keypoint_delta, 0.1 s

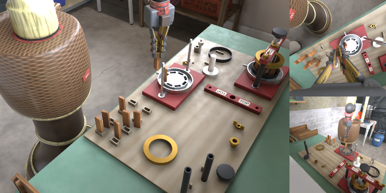R 45 571 838, -1 100 -1, 89 1 46, 8. Camera 1530, 0 69 73, 100 0 0

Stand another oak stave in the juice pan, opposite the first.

R543494515509500508496499495
